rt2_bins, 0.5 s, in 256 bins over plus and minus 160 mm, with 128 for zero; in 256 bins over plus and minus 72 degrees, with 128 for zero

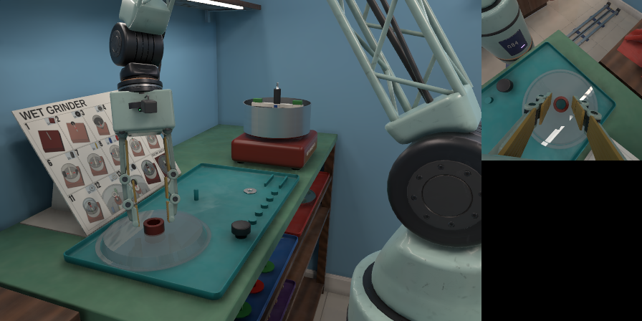R 542 -44 73, -21 27 -94, 79 62 0, 56. Base. Camera 119 536 408, 35 -88 -31, -93 -37 0

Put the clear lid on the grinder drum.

0 128 128 121 128 129 128 208 128 128 128
